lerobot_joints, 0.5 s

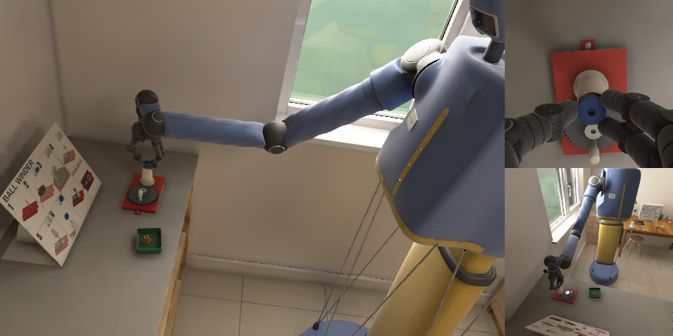R joints 41 15 -17 63 67 -115 131, 922 -405 130, 0 1 -100, -98 21 0, 21, tips 0 -23 176, 15 21 178, -15 20 178. Torso joints 885. Base. Camera 724 1002 1237, -11 -78 -61, -99 3 14
{"j1.pos": 40.7, "j2.pos": 15.4, "j3.pos": -17.4, "j4.pos": 63.3, "j5.pos": 66.9, "j6.pos": -115.0, "j7.pos": 131.1, "grip.pos": 14, "thumb_x.pos": 0.0, "thumb_y.pos": -22.7, "thumb_z.pos": 176.4, "index_x.pos": 15.2, "index_y.pos": 21.1, "index_z.pos": 178.2, "middle_x.pos": -15.2, "middle_y.pos": 20.4, "middle_z.pos": 177.8, "t1.pos": 885.2, "forward.pos": 0.0, "left.pos": 0.0, "turn_left.pos": 0.0}

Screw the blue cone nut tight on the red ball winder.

{"j1.pos": 37.7, "j2.pos": 12.7, "j3.pos": -9.1, "j4.pos": 68.0, "j5.pos": 48.4, "j6.pos": -111.0, "j7.pos": 101.0, "grip.pos": 20, "thumb_x.pos": 0.0, "thumb_y.pos": -27.3, "thumb_z.pos": 176.4, "index_x.pos": 15.2, "index_y.pos": 27.1, "index_z.pos": 177.4, "middle_x.pos": -15.2, "middle_y.pos": 26.2, "middle_z.pos": 177.8, "t1.pos": 884.1, "forward.pos": 0.0, "left.pos": 0.1, "turn_left.pos": 0.0}
